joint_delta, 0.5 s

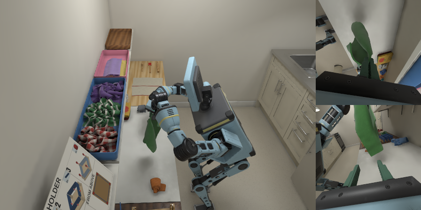R joints 82 60 -46 115 133 -51 -59, 465 -132 193, 1 97 -25, 100 -1 -1, 51. L joints 154 32 -78 92 116 -90 136, 496 78 397, 20 -37 -91, 88 -33 33, 3. Torso joints 313. Base. Camera 532 1171 1348, -5 -78 -62, -100 5 2

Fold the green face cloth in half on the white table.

L500500500500500500500501 B500500500
